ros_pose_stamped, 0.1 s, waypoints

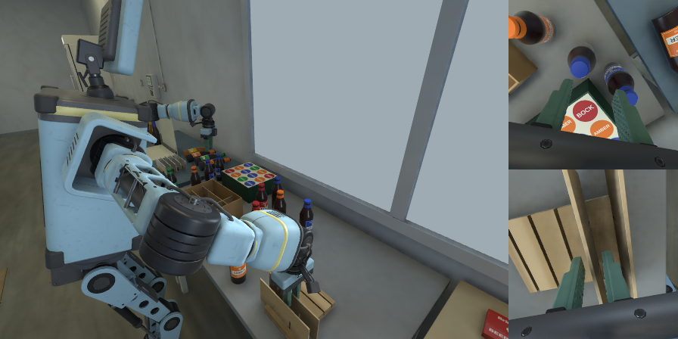R 314 -575 840, 0 -1 -100, -100 -1 0, 22. L 529 298 996, -5 7 -100, 76 65 1, 47. Base. Camera -25 -883 1444, 54 73 -42, 80 -60 -3
right_pose: {position: {x: 0.3140, y: -0.5746, z: 0.8399}, orientation: {x: 0.710, y: -0.705, z: 0.003, w: 0.005}}
right_gripper: {position: 0.0218}
left_pose: {position: {x: 0.5286, y: 0.2976, z: 0.9958}, orientation: {x: -0.418, y: -0.907, z: -0.021, w: 0.040}}
left_gripper: {position: 0.0469}
base: {forward: 0.0000, left: 0.0000, turn_left: 0.000}

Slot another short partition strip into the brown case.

right_pose: {position: {x: 0.3133, y: -0.5747, z: 0.8361}, orientation: {x: 0.709, y: -0.705, z: 0.003, w: 0.005}}
left_pose: {position: {x: 0.5284, y: 0.2976, z: 0.9968}, orientation: {x: -0.424, y: -0.904, z: -0.019, w: 0.039}}
base: {forward: -0.0002, left: 0.0001, turn_left: 0.000}
